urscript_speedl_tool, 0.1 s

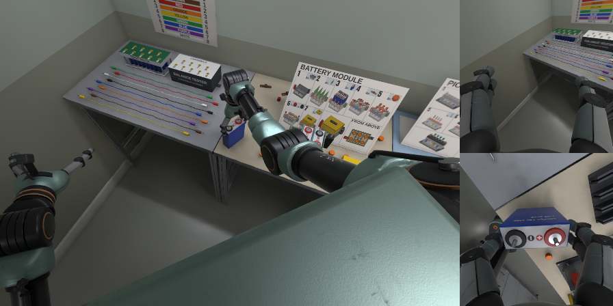R 18 694 551, 0 100 0, 73 0 68, 95, tips 0 -58 146, 12 54 147, -12 54 147. L -445 452 262, -40 37 84, 91 25 32, 126, tips 0 75 145, 12 -74 147, -12 -74 147. Base. Camera 801, 0 86 51, 100 0 0

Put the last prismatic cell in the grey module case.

speedl(in_tool([0.000, 0.000, 0.000, 0.00, 0.00, 0.00]), a=5) # right
rq_move(96) # right
set_thumb([0.000, 0.017, -0.010]) # right
set_index([0.000, -0.025, -0.008]) # right
set_middle([0.000, -0.033, -0.010]) # right
speedl(in_tool([0.000, 0.000, 0.000, 0.00, 0.00, 0.00]), a=5) # left
rq_move(0) # left
set_thumb([0.000, 0.000, 0.000]) # left
set_index([0.000, 0.000, 0.000]) # left
set_middle([0.000, 0.000, 0.000]) # left
set_base([0.000, 0.000, 0.00])
